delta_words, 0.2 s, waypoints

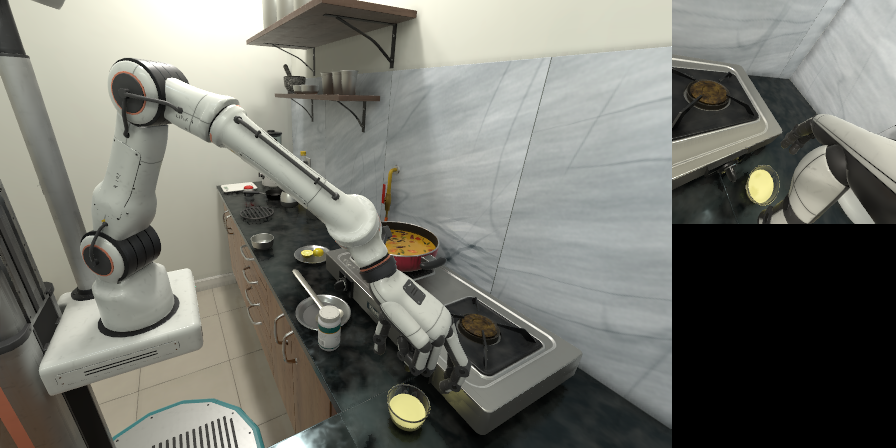R 154 465 437, -2 100 1, 85 3 -53, 112, tips 21 0 177, 33 135 178, 9 133 178, -14 57 94, -30 56 84. Camera 611, 1 39 92, 100 -2 0

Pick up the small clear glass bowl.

R right 7 down 15 near 12 tipnear 1 tipright 1 open 2t500498499i500499500m500501500r500500501l500500500
